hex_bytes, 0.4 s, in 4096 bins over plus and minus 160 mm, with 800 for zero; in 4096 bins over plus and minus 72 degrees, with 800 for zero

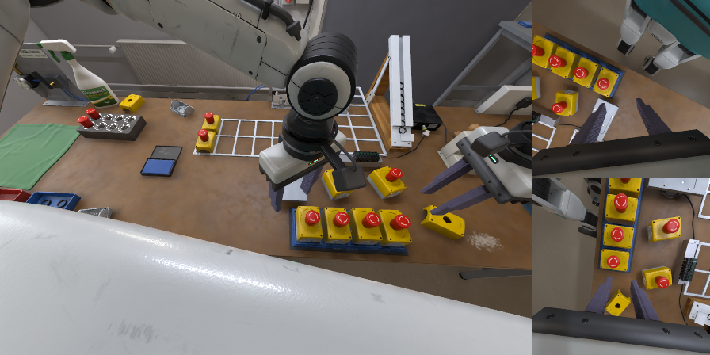R 393 378 180, 0 100 0, 5 0 100, 43. L 55 354 178, 0 100 0, -85 0 -52, 70. Base. Head 13 57. Camera 546, 0 84 54, 100 0 0

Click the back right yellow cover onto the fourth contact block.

done
